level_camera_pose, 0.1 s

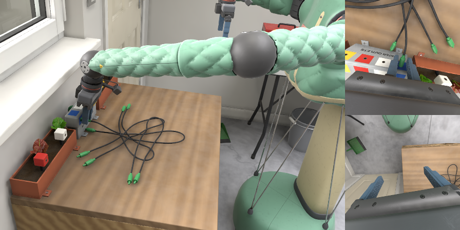R 245 408 1396, 0 100 0, 4 0 -100, 110. L -248 629 996, -17 99 2, -14 0 -99, 23. Camera 710, 4 51 86, 100 -8 0
R561602599500600500504500400110 L438657499483599502486500401023

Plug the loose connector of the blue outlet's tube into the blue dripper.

L440652500482598502485499401023
